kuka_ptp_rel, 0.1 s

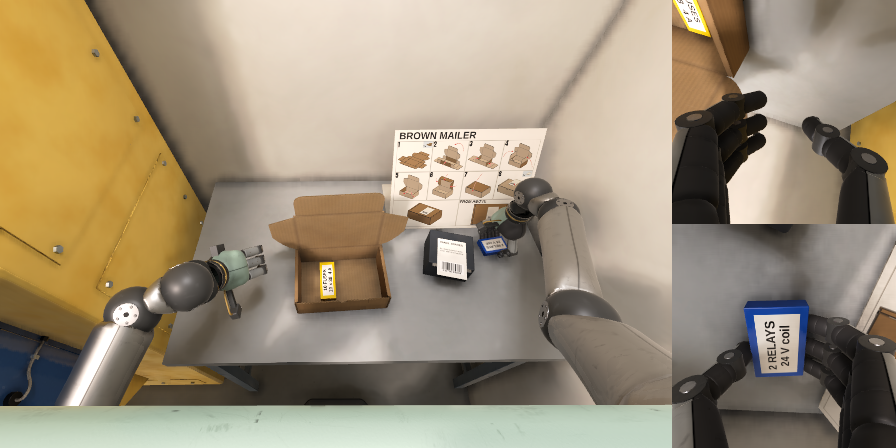R joints 32 21 13 47 -37 -77 2, 606 -476 874, 5 -6 -100, 97 23 3, 45, tips 0 -37 144, 23 27 146, 0 26 146, -23 24 146. L joints -15 25 -3 129 -44 -64 -14, 469 209 1011, 61 -11 -78, -11 97 -22, 33, tips 0 27 145, 23 -24 146, 0 -24 146, -23 -25 147. Torso joints 926. Base. Head 0 54. Camera 127 -1 1643, 58 0 -81, 0 -100 0

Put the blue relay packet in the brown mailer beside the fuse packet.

R: PTP_REL {A1 -0.30, A2 -0.74, A3 2.26, A4 2.89, A5 -2.01, A6 -3.05, A7 0.75}
R: GRIP(30.1)
L: GRIP(33.0)
